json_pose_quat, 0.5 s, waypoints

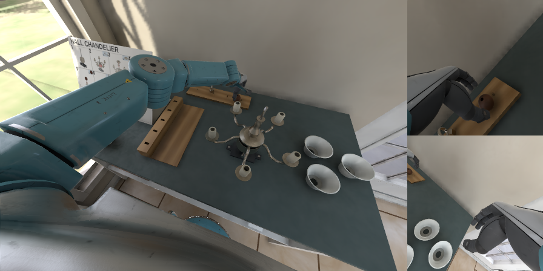R 538 -400 307, 0 0 -100, 100 0 0, 38, tips 15 20 124, 21 73 125, 4 73 125. L 758 58 65, 20 -3 -98, -96 18 -20, 64, tips 15 -7 125, 21 -86 125, 4 -87 126. Base. Head 20 56. Camera 170 25 506, 53 20 -83, 35 -94 0
{"right": {"position": [0.538, -0.400, 0.307], "rotation": [0.000, 0.707, 0.707, -0.001], "gripper": 0.038, "thumb": [0.015, 0.020, 0.124], "index": [0.021, 0.073, 0.125], "middle": [0.004, 0.073, 0.125]}, "left": {"position": [0.758, 0.058, 0.065], "rotation": [0.067, -0.636, 0.765, -0.077], "gripper": 0.064, "thumb": [0.015, -0.007, 0.125], "index": [0.021, -0.086, 0.125], "middle": [0.004, -0.087, 0.126]}, "base": [0.000, 0.000, 0.000], "head": [0.355, 0.971]}

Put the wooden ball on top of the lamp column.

{"right": {"rotation": [-0.001, 0.707, 0.707, -0.001], "gripper": 0.039, "thumb": [0.016, 0.020, 0.124], "index": [0.021, 0.072, 0.125]}, "left": {"position": [0.756, 0.056, 0.054], "rotation": [0.067, -0.632, 0.769, -0.075], "gripper": 0.054, "thumb": [0.016, -0.012, 0.125], "index": [0.021, -0.080, 0.125], "middle": [0.005, -0.082, 0.126]}, "base": [0.000, 0.001, -0.001]}
